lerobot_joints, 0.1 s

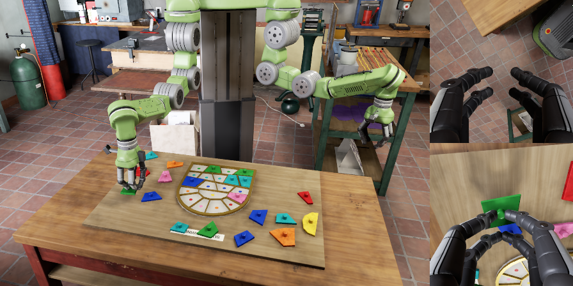R joints 24 0 72 34 130 135 -52, 516 -390 71, 0 0 -100, -93 37 0, 7, tips 18 -12 147, 18 12 147, -18 6 144, -18 -5 143. L joints 43 -13 84 42 62 -150 58, 393 491 107, 0 0 -100, -77 -64 0, 26, tips 18 21 147, 18 -21 147, -18 -21 147, -18 21 147. Torso joints 751. Base. Camera 1410 -205 716, -87 8 -49, 10 99 -1
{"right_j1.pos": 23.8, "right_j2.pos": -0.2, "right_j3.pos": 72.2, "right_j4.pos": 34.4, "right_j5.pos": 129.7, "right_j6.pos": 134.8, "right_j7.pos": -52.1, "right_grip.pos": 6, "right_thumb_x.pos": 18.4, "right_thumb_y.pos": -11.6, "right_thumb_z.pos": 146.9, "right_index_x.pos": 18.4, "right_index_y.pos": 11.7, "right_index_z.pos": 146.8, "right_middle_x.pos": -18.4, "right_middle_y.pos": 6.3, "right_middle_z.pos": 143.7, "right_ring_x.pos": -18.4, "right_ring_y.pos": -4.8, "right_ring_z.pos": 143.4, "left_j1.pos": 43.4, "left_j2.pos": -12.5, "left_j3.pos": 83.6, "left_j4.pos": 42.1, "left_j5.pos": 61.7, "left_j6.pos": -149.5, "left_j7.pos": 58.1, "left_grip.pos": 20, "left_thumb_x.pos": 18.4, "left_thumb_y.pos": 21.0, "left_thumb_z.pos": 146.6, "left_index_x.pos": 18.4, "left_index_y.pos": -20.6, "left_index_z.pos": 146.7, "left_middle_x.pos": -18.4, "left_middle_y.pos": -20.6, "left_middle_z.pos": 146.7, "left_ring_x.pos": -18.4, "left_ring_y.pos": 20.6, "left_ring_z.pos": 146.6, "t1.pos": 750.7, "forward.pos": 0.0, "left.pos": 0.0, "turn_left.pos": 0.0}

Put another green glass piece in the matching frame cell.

{"right_j1.pos": 20.1, "right_j2.pos": -2.1, "right_j3.pos": 70.7, "right_j4.pos": 39.8, "right_j5.pos": 127.3, "right_j6.pos": 138.5, "right_j7.pos": -33.0, "right_grip.pos": 0, "right_thumb_x.pos": 18.4, "right_thumb_y.pos": 2.3, "right_thumb_z.pos": 139.8, "right_index_x.pos": 18.4, "right_index_y.pos": -9.6, "right_index_z.pos": 136.9, "right_middle_x.pos": -18.4, "right_middle_y.pos": -5.4, "right_middle_z.pos": 137.9, "right_ring_x.pos": -18.4, "right_ring_y.pos": 7.5, "right_ring_z.pos": 136.9, "left_j1.pos": 43.5, "left_j2.pos": -12.6, "left_j3.pos": 83.6, "left_j4.pos": 42.2, "left_j5.pos": 61.7, "left_j6.pos": -149.6, "left_j7.pos": 58.0, "left_grip.pos": 21, "left_thumb_x.pos": 18.4, "left_thumb_y.pos": 20.8, "left_thumb_z.pos": 147.1, "left_index_x.pos": 18.4, "left_index_y.pos": -21.0, "left_index_z.pos": 146.8, "left_middle_x.pos": -18.4, "left_middle_y.pos": -21.0, "left_middle_z.pos": 146.8, "left_ring_x.pos": -18.4, "left_ring_y.pos": 21.3, "left_ring_z.pos": 146.7, "t1.pos": 750.7, "forward.pos": 0.2, "left.pos": -0.1, "turn_left.pos": 0.0}
